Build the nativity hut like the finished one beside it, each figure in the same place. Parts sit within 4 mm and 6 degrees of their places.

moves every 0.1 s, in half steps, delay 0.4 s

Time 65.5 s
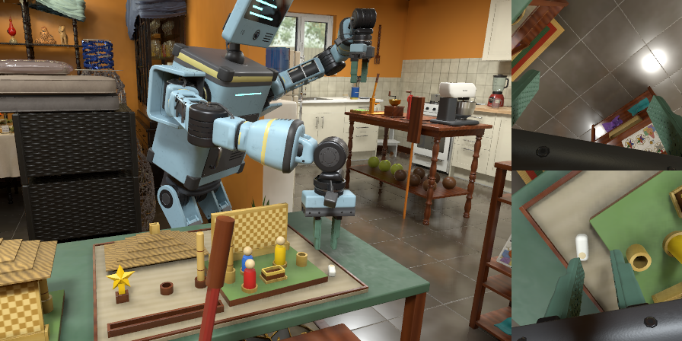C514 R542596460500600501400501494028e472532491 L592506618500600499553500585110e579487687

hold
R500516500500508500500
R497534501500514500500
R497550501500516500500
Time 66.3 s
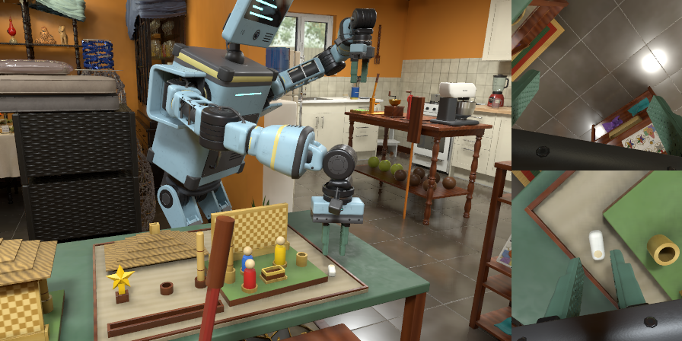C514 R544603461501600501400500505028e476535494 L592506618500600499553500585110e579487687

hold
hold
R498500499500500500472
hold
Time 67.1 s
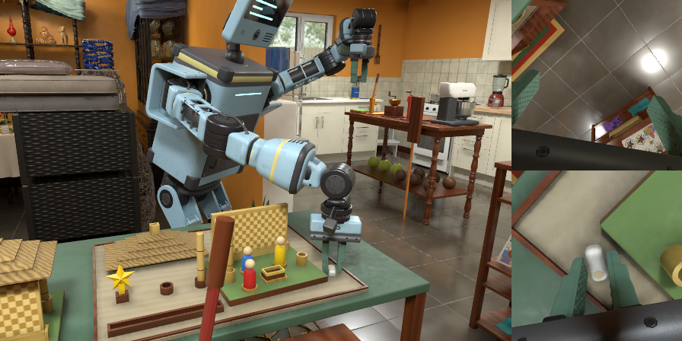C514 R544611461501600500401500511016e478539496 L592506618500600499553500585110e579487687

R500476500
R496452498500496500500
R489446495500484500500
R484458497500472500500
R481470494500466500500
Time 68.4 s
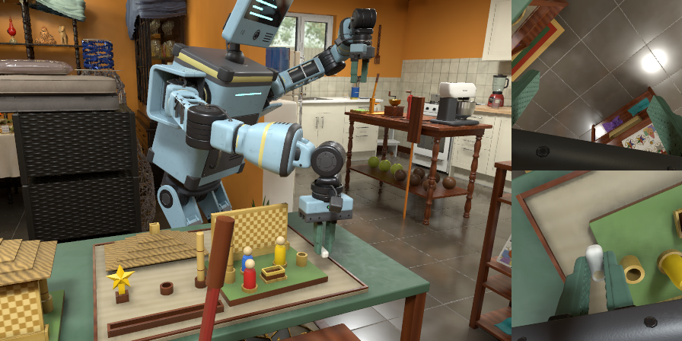C514 R536598458501600500406501465015e467532489 L592506618500600499553501585110e579487687

R479494493500462500500
R479494493500464500500
R479494493500464500500
R478494490500464500500
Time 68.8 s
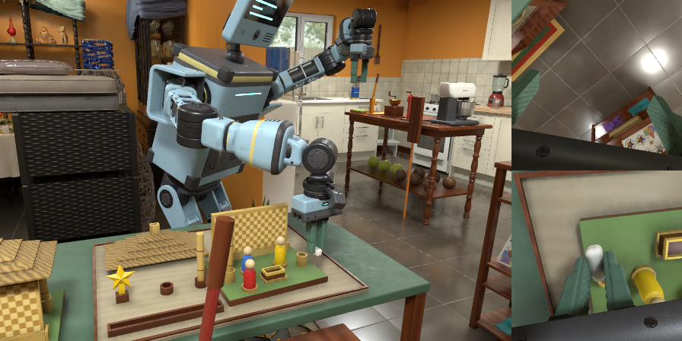C514 R532596456501600500420501440015e462531487 L592506618500600499553501585110e579487687

R479492493500462500500
R477492492500462500500
R479494493500464500500
R480494491500464500500
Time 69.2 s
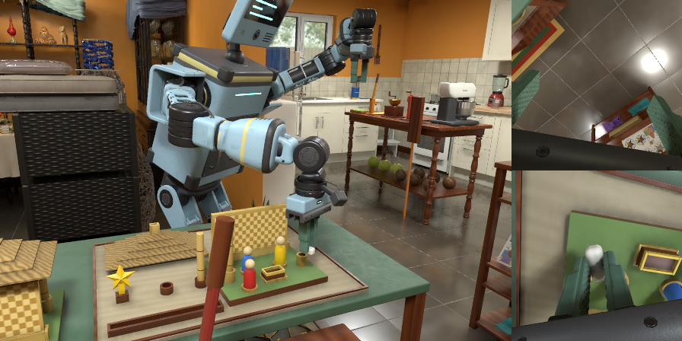C514 R527595455501600500439501420015e457530486 L592506618500600499553501585110e579487687

R479494493499462502500
R477494492499462502500
R478496490500464500500e482490496
R480498491502464501500
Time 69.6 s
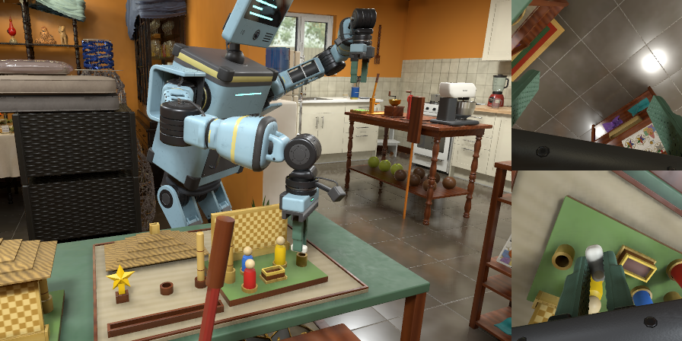C514 R522593453502600500464501407015e452530485 L592506618500600499553500585110e579487687

R479500493502464501500
R479500493500464500500
R479500493500462500500
R477500492500462500500
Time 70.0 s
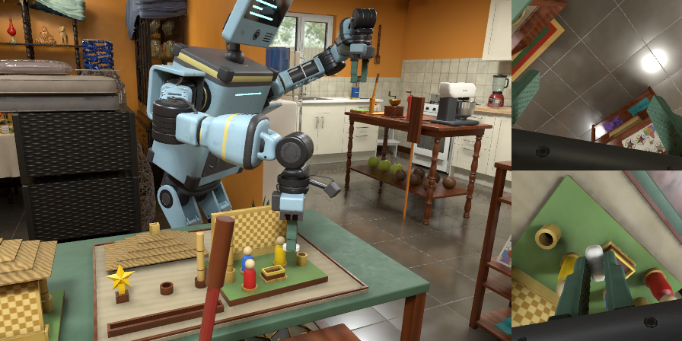C514 R517592451501600501495501400015e449528484 L592506618500600499553500585110e579487687

R479502493500464500500
R479506493500466500500
R481514494500468500500
R487528494500478500500
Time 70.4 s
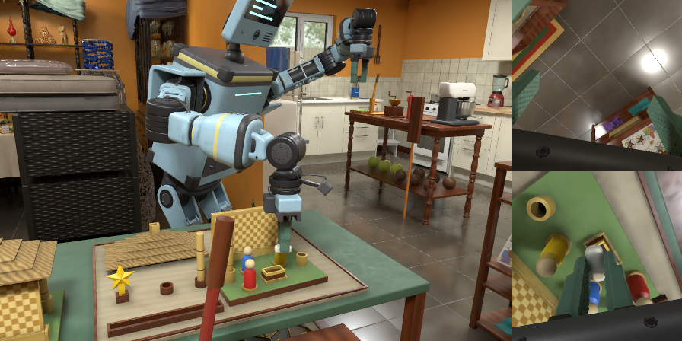C514 R513592449501600501520500402015e444528483 L592506618500600499553500585110e579487687

R495536498500490500500
R498524499
R500508500
hold
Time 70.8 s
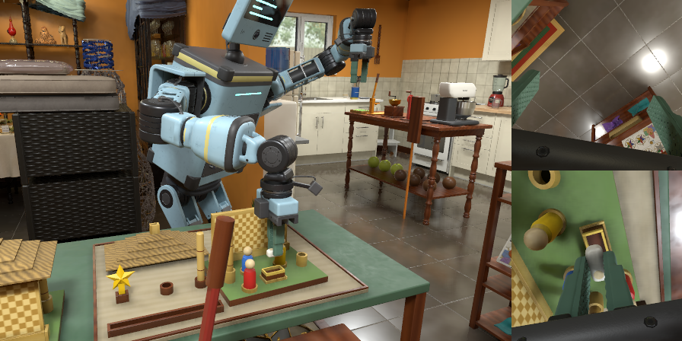C514 R509596448501600501542500409015e442529483 L592506618500600499553500585110e579487687

hold
R502510501500498500500
R502520501
R500524500
R500520500
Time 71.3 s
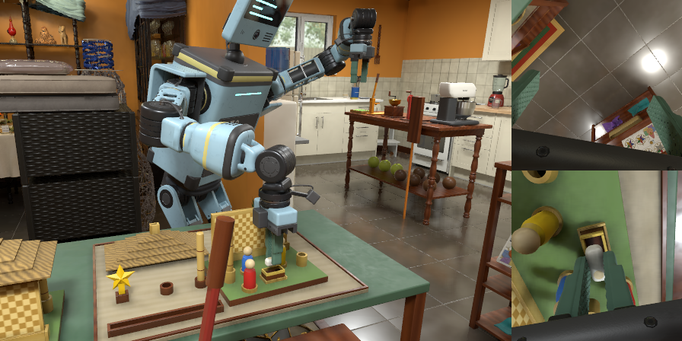C514 R509599448501600501543500410015e442530484 L592506618500600499553500585110e579487687

R500512500
hold
hold
hold
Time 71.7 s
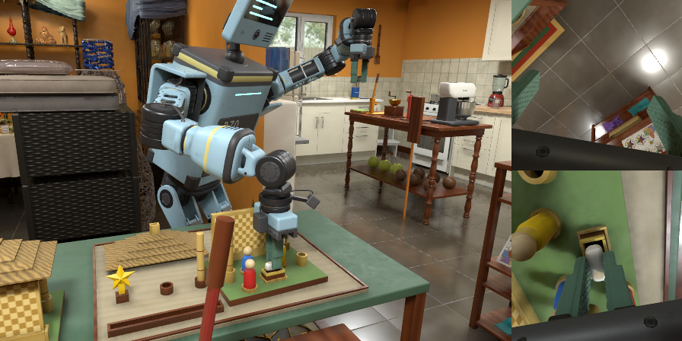C514 R509603448501600501543500410015e443532484 L592506618500600499553500585110e579487687

R500502500500498500513
hold
hold
hold
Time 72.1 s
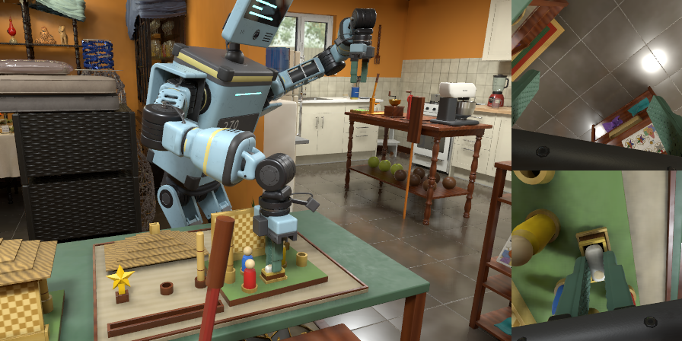C514 R509603448501600501543500410015e443532484 L592506618500600499553500585110e579487687

R500484500
R500460500500502500500
R494434499500502500512
R480420500500500500500
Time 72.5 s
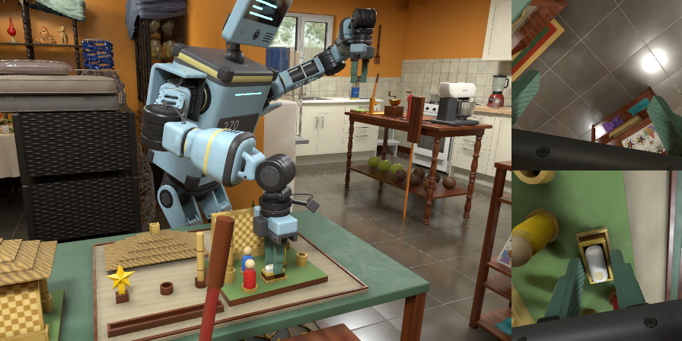C514 R509604448501600501544500410028e443532484 L592506618500600499553500585110e579487687

R460416497500496500500
R435424497500494500500
R414436496502494501500
R403450496502494501500
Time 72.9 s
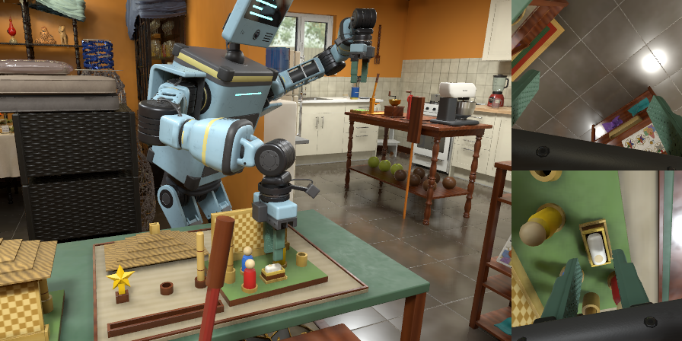C514 R507591448502600500544500410040e439527483 L592506618500600499553500585110e579487687

R399468496500492500500
R397492495502492501500
R411506497502494501500
R435512497500496500500
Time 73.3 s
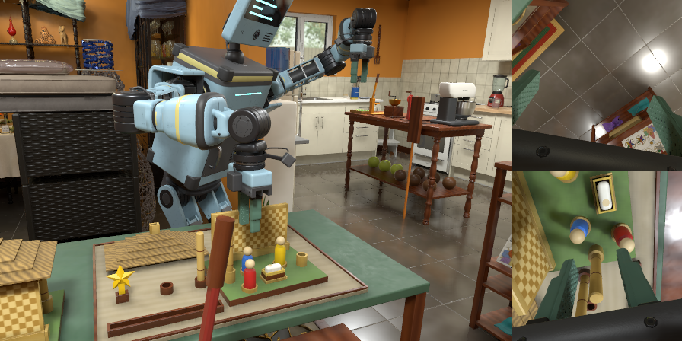C514 R490576447502600500548499412040e422522484 L592506618500600499553501585110e579487687

R463510499
R485506500502498501500
hold
hold
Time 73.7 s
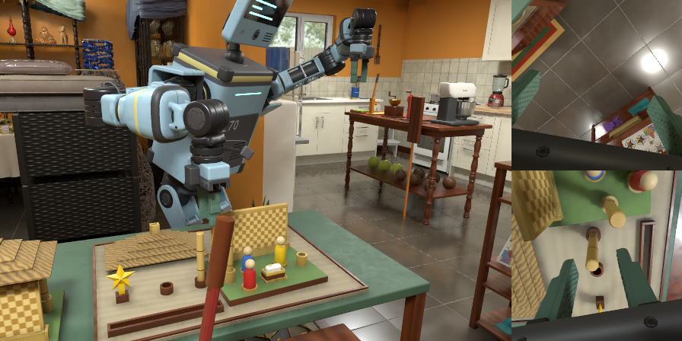C514 R471576447502600500552499415040e406521489 L591506618500600499553501585110e579487687

hold
R502520501
R502540501497502501500
R500550500
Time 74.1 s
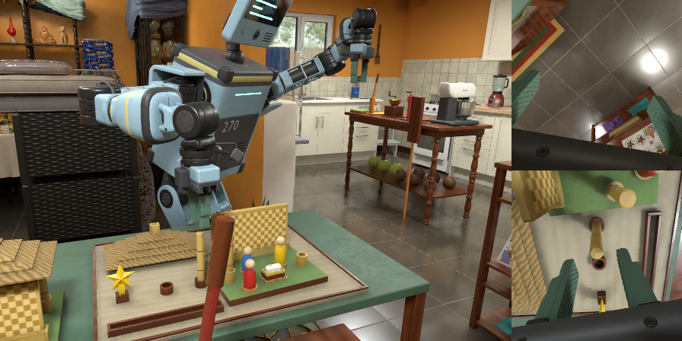C514 R469577447502600501553500415040e405521489 L592506618500600499553500585110e579487687

R500552500
R500548500
R500538500
R498520499
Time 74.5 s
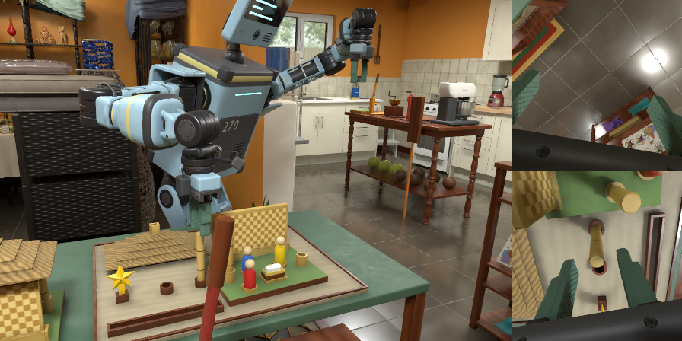C514 R469585447501600500552500415040e405522489 L592506618500600499553500585110e579487687

hold
R500500500
R500500500500500500460
hold
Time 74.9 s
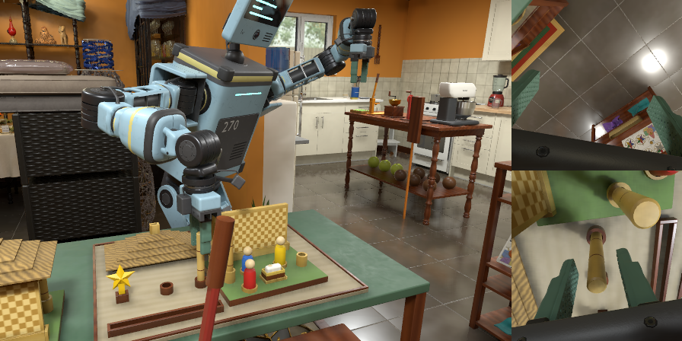C514 R470592446501600500552499415040e406523489 L592506618500600499553500585110e579487687

hold
hold
hold
hold
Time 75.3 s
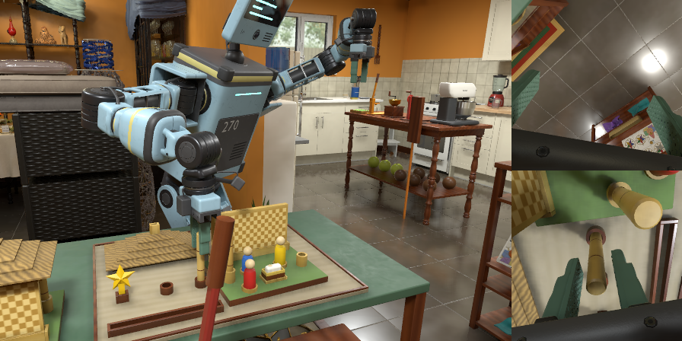C514 R469592446501600500552499415016e406523489 L592506618500600499553500585110e579487687

R500478500
R500454500
R500438500
R502432501
R507424503
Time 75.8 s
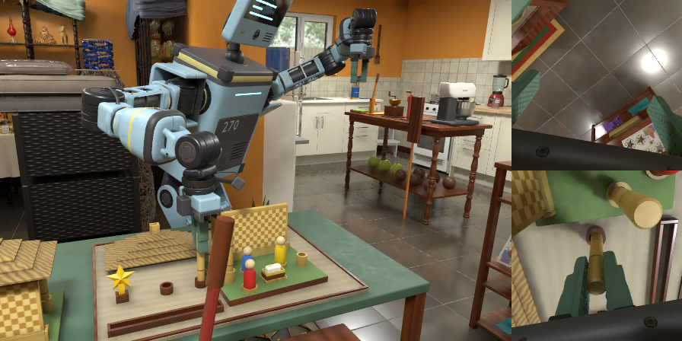C514 R469590446501600500552499415015e406523489 L592506618500600499553500585110e579487687

R515420505
R527416508500502500500
R538414513e533486486
R552424517500502500500e544482485
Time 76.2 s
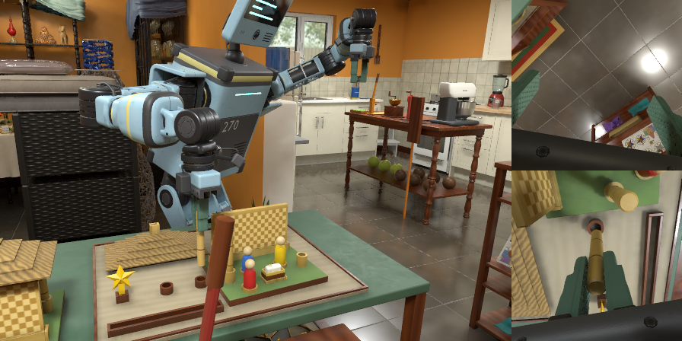C514 R470575447501600500552499415015e405521489 L592506618500600499553500585110e579487687

R563440520500504500500e554482483
R577476524502506501500
R589506527500506500500
R594524530500504500500
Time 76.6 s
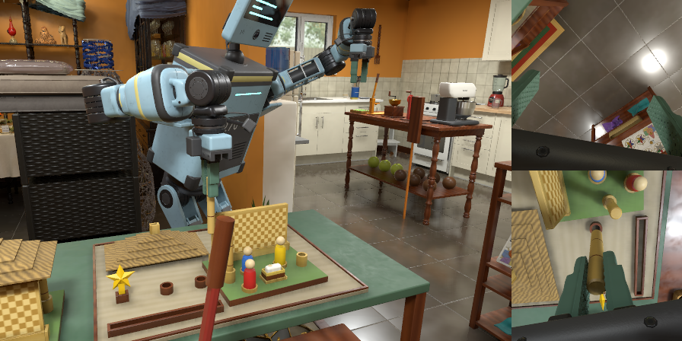C514 R480556450502600500551499414015e412518487 L592506618500600499553500585110e579487687

R593530531500504500500
R593530531500506500500
R592532529500506500500
R591536528
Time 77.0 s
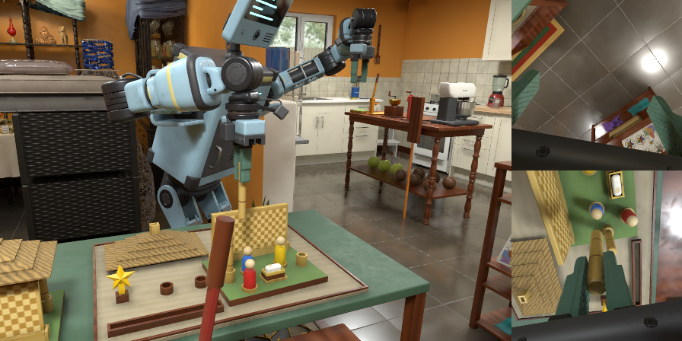C514 R496556455501600500548500412015e426517483 L592506618500600499553500585110e579487687

R582542526501504498500
R562554519499504497500
R540562514498504499500
R519556506
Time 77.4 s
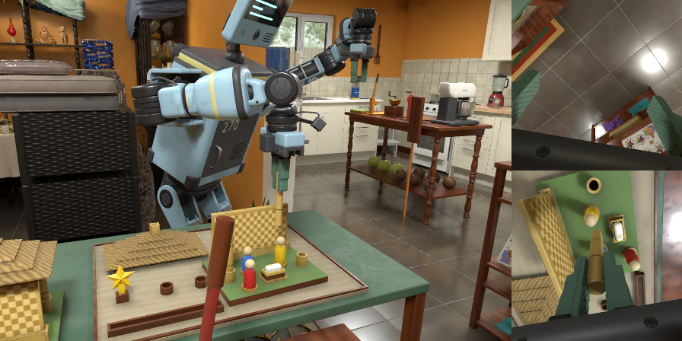C514 R516564462500600501544501410015e444519483 L592506618500600499553500585110e579487687

R506542501
R500522500
R499508502
R500500500
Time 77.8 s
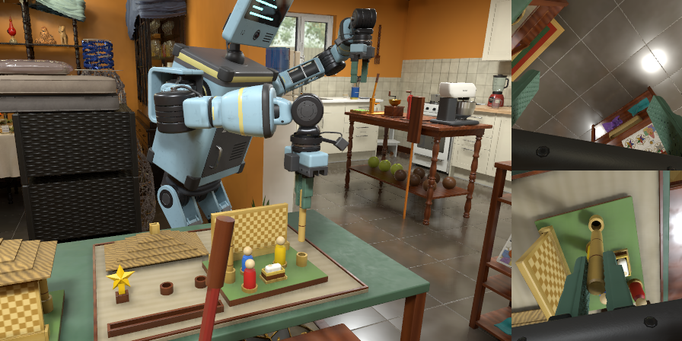C514 R526577465501600500542500409015e452524484 L592506618500600499553500585110e579487687

hold
hold
R500508500
R500516500
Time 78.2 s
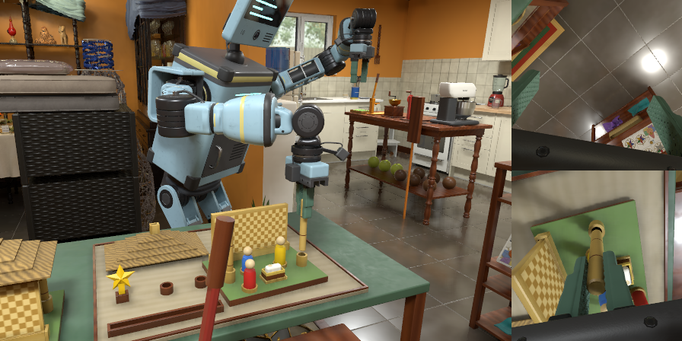C514 R526579465501600500542500409015e452525484 L592506618500600499553500585110e579487687

R500518500
R500518500
R498522499
R500524500
R500524500
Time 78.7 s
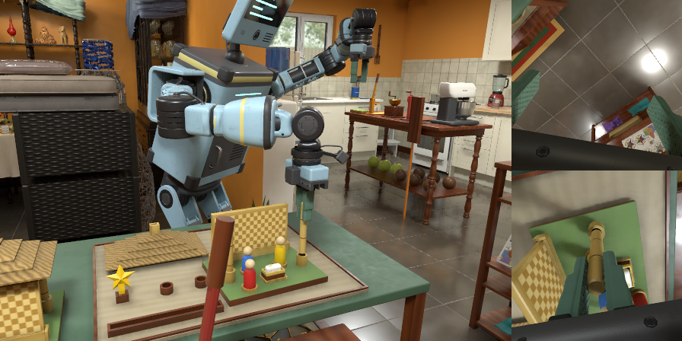C514 R527581465501600500542500409015e452526484 L592506618500600499553500585110e579487687

R500522500
R500514500
hold
hold
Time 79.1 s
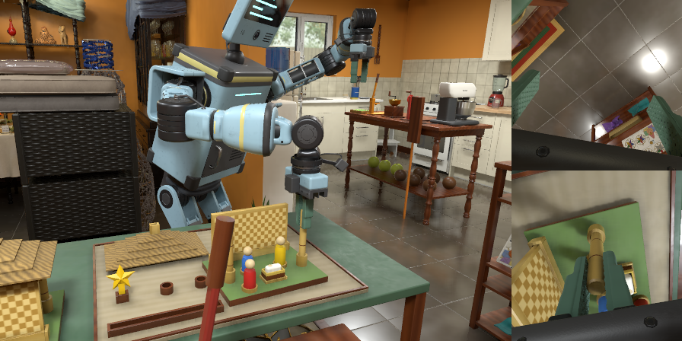C514 R526586465501600500542500409015e452528484 L592506618500600499553500585110e579487687

R500500500500500500513
hold
hold
hold
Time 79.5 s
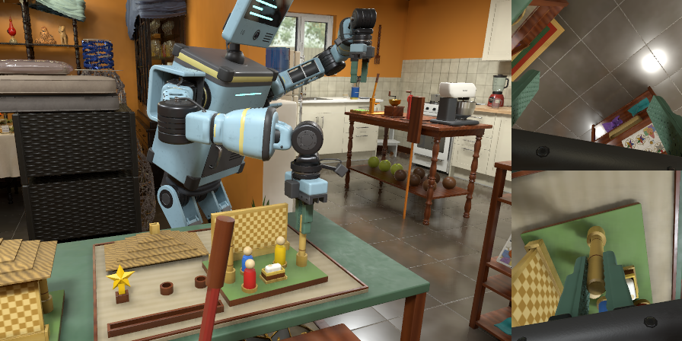C514 R526588465501600500542500409015e452529485 L592506618500600499553500585110e579487687

R500496500
R500478500
R498454499500500500511
R493434501
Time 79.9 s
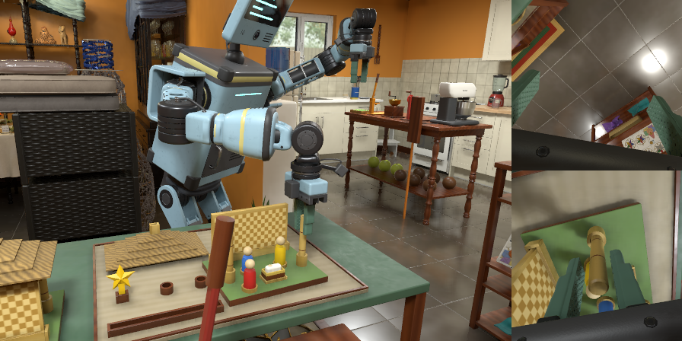C514 R526588465501600500542500409028e452529485 L592506618500600499553500585110e579487687

R480430506e478466495
R449452512
R416480517
R401498519500502500500
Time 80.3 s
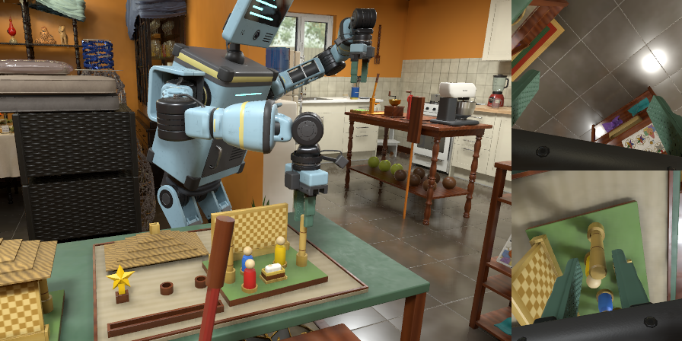C514 R526579465501600500542500409039e451525484 L592506618500600499553500585110e579487687

R399502520
R399506520
R399506520502502501500
R398506522
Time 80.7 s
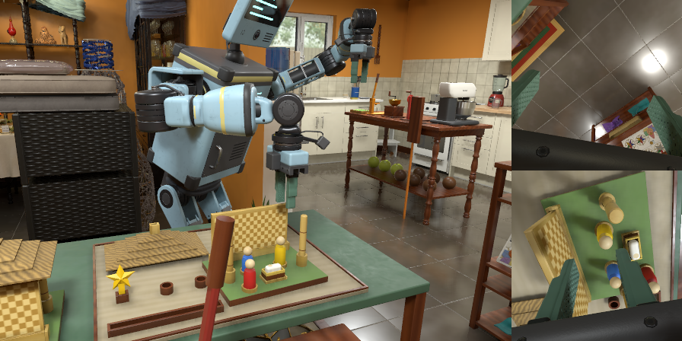C514 R510573468501600500541499409039e434522483 L592506618500600499553501585110e579487687

R398508522
R401512521
R401516519
R401522521502502501500
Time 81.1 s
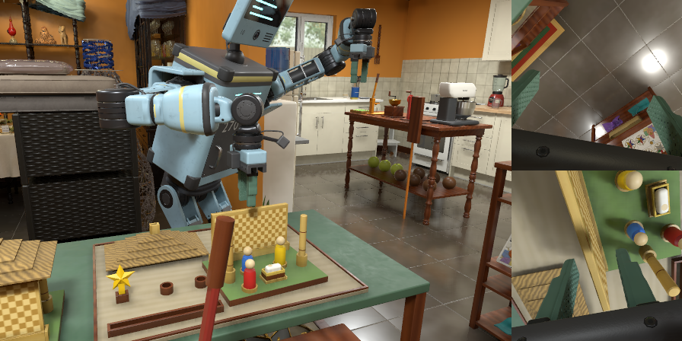C514 R485574473501600500540499408039e412521487 L592506618500600499553501585110e579487687

R403528520e416490554
R403532520e423490559
R406532519501502498500
R408532520
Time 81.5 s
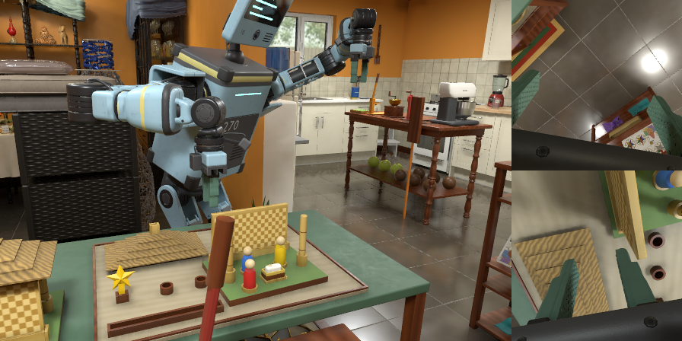C514 R466577477501600500540500408039e391518496 L592506618500600499553501585110e579487687

R417528517
R435522512
R456516509
R479508503
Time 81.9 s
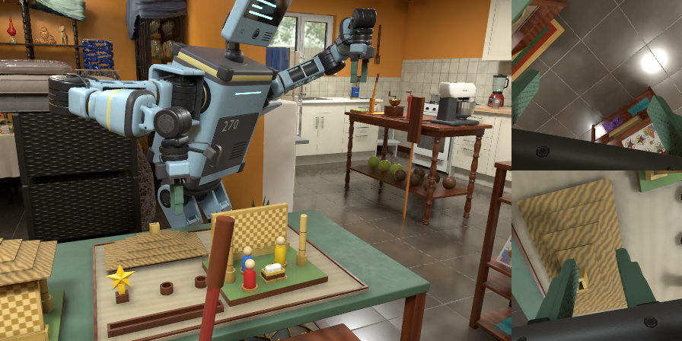C514 R446584482502600500539500408039e375515510 L592506618500600499553500585110e579487687

hold
hold
R500520500e504508495
R500542500e509510489
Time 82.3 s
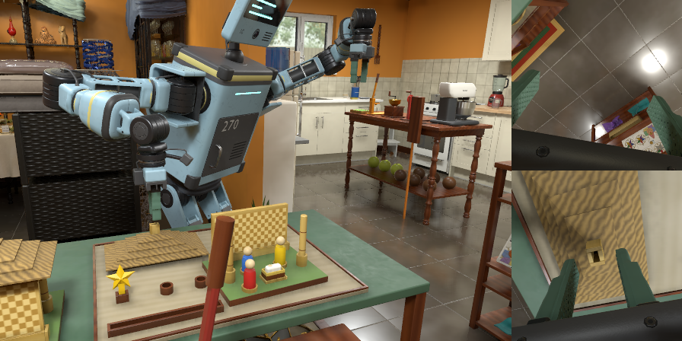C514 R435588484502600500539500408039e369512518 L592506618500600499553500585110e579487687

R500546500e510508487
R498538499e509506489
R500522500
hold
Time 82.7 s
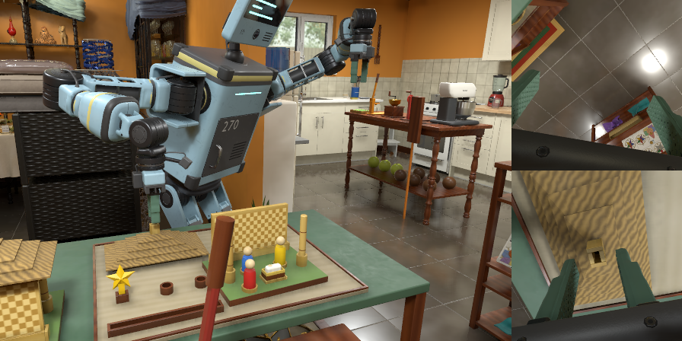C514 R435593484501600501539500408039e370514517 L592507618500600499553500585110e579487687

hold
R500500500500500500461
hold
hold
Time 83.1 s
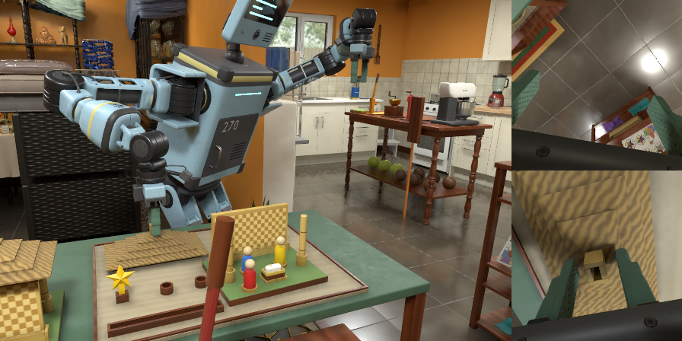C514 R435598484502600500538500408039e371514516 L592506618500600499553500585110e579487687

hold
hold
hold
R502476501
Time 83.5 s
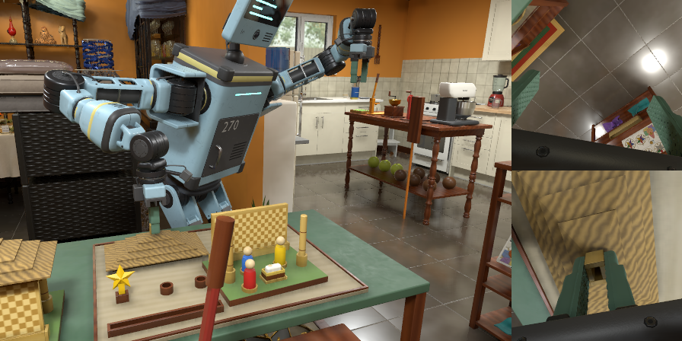C514 R435598484502600500538500408017e371514516 L592506618500600499553500585110e579487687

R507448499
R520424494
R535410490e510504487
R546404486e518510475
R550404486500498500500e529510465
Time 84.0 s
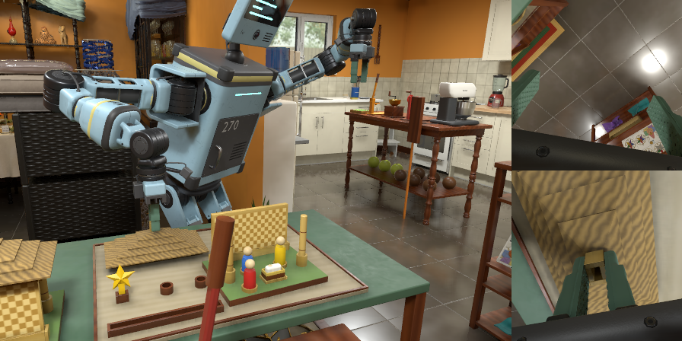C514 R436590483502600500538500408017e370513517 L592506618500600499553500585110e579487687

R553406485e537508457
R558412484
R576442477500498500500
R596476473
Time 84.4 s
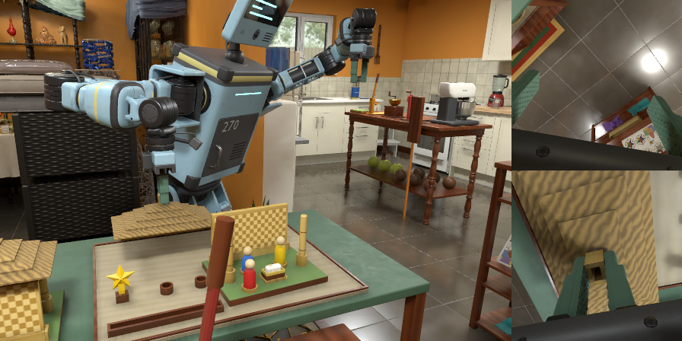C514 R446570481501600500539500408017e374515512 L592507618500600499553500585110e579487687

R605496471500498500500
R608500470
R605500471498498499500
R605498471
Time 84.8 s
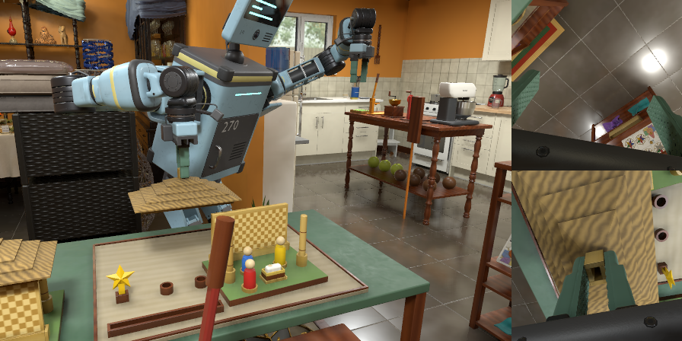C514 R464559476501600501541500409017e388516499 L592506618500600499553500585110e579487687

R603498472500498500500e598506468
R596500473500496500500
R573502478
R546506486
